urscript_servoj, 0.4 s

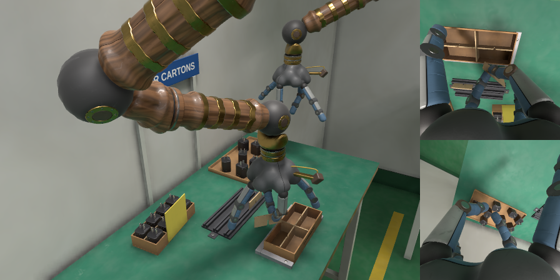R joints 49 80 -119 94 76 -62 -39, 656 -290 193, 0 0 -100, 0 100 0, 15, tips 0 -17 179, 146 0 157, 0 17 179, -146 0 157. L joints 45 60 -135 117 41 -68 70, 367 84 87, -2 -6 -100, -92 40 0, 0, tips 0 7 178, 119 0 176, 0 -9 178, -118 0 176. Torso joints 601. Camera -131 642 682, 73 -52 -45, -60 -80 -4
servoj([0.8546, 1.3910, -2.0774, 1.6436, 1.3261, -1.0876, -0.6741]) # right
rq_move(235) # right
set_thumb([0.000, -0.017, 0.179]) # right
set_index([0.146, 0.000, 0.157]) # right
set_middle([0.000, 0.017, 0.179]) # right
set_ring([-0.146, 0.000, 0.157]) # right
servoj([0.7859, 1.0515, -2.3553, 2.0484, 0.7200, -1.1853, 1.2178]) # left
rq_move(255) # left
set_thumb([0.000, 0.007, 0.178]) # left
set_index([0.119, 0.000, 0.176]) # left
set_middle([0.000, -0.009, 0.178]) # left
set_ring([-0.118, 0.000, 0.176]) # left
set_torso([0.601])

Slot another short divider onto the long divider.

servoj([0.6721, 1.0721, -2.4168, 2.0784, 0.7034, -1.1637, 1.0787]) # left
set_thumb([0.000, -0.012, 0.164]) # left
set_index([0.116, 0.000, 0.177]) # left
set_middle([0.000, 0.021, 0.156]) # left
set_ring([-0.116, 0.000, 0.177]) # left
